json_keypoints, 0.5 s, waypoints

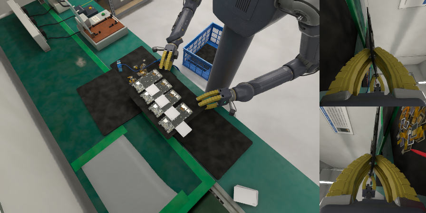R 370 -115 837, 77 64 -1, -2 1 -100, 3. L 346 148 836, 94 -33 -1, 2 2 100, 3. Camera 696 434 1608, -22 -43 -88, -84 54 -6
{"right": {"points": [278.1, -192.0, 838.3, 370.2, -114.8, 848.1, 369.7, -114.6, 825.5]}, "left": {"points": [232.6, 187.2, 837.1, 346.2, 148.1, 846.8, 345.7, 147.7, 824.2]}}

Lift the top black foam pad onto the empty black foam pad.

{"right": {"points": [426.0, -316.5, 838.7, 522.0, -244.0, 842.1, 520.7, -244.1, 822.1]}, "left": {"points": [395.6, 63.6, 838.3, 507.5, 19.1, 841.4, 506.2, 19.0, 821.5]}}
